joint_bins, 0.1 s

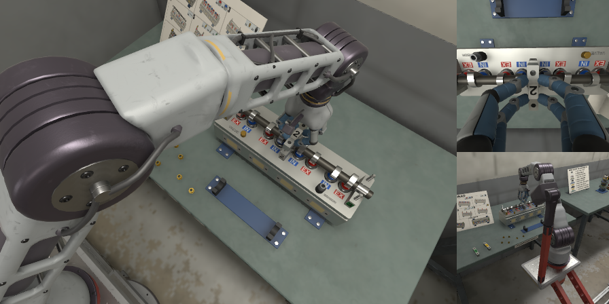R joints 15 41 72 0 67 -105, 900 -172 1081, 0 0 -100, -1 100 0, 12, tips 19 -13 146, 18 15 146, -18 14 146, -18 -13 146. Torso joints 470. Base. Camera 558 -249 1639, 32 28 -91, 65 -76 -1

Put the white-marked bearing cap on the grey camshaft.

128 129 129 128 126 128 1 128 128 128 128 128 128 128 128 128 128 128 128 128 128 128 128
